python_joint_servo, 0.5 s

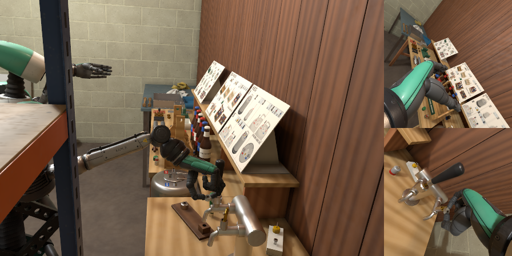R joints 109 110 -85 95 55 -64 13, 362 -741 1050, -6 -42 -91, 84 -51 18, 6, tips 18 31 106, 19 60 108, 6 45 63, -10 42 56, -22 42 51. L joints 62 49 -17 144 32 -87 134, 474 146 1277, 72 -69 -8, -69 -72 2, 96, tips 15 12 123, 21 -106 124, 4 -106 125, -13 -107 122, -28 -104 102. Torso joints 224. Base. Camera -160 -1253 1494, 62 72 -31, 77 -64 6
right.servo_j([1.900, 1.925, -1.479, 1.663, 0.956, -1.125, 0.227])
right.gripper.move(0.006)
right.move_thumb(0.018, 0.031, 0.106)
right.move_index(0.019, 0.060, 0.108)
right.move_middle(0.006, 0.045, 0.063)
right.move_ring(-0.010, 0.042, 0.056)
right.move_little(-0.022, 0.042, 0.051)
left.servo_j([1.088, 0.860, -0.303, 2.508, 0.557, -1.518, 2.345])
left.gripper.move(0.096)
left.move_thumb(0.015, 0.012, 0.123)
left.move_index(0.021, -0.106, 0.124)
left.move_middle(0.004, -0.106, 0.125)
left.move_ring(-0.013, -0.107, 0.122)
left.move_little(-0.028, -0.104, 0.102)
torso.move(0.224)
base.move(0.000, 0.000, 0.000)

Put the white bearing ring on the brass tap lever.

right.servo_j([1.855, 1.605, -1.375, 1.235, 0.850, -1.332, 0.056])
right.gripper.move(0.000)
right.move_thumb(0.018, 0.032, 0.104)
right.move_index(0.019, 0.055, 0.106)
right.move_ring(-0.011, 0.042, 0.056)
left.servo_j([1.088, 0.860, -0.301, 2.510, 0.558, -1.519, 2.345])
